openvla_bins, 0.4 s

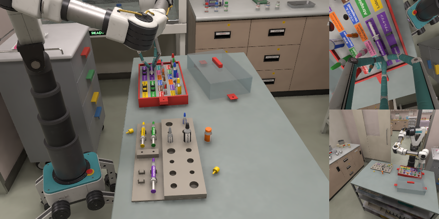R -56 -207 1322, 4 84 53, -64 -39 66, 6, tips 0 -7 198, 14 9 199, -5 3 198. Base. Camera 629, -4 -82 -57

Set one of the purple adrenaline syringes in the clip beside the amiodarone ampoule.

128 127 128 128 128 128 7 127 124 130 143 135 135 116 129 132 128 128 128
